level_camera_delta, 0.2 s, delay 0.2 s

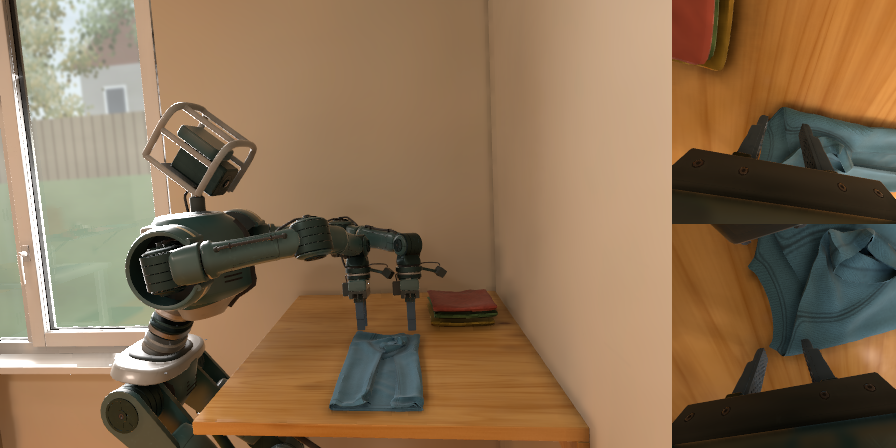R 46 416 1317, 2 99 -14, -15 -14 -98, 48. L 174 413 1279, -1 99 -14, -14 -14 -98, 44. Base. Camera 451, -1 11 99, 100 6 0

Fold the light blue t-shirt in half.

R499510499501500500500 L500511499501500500500 B500500500
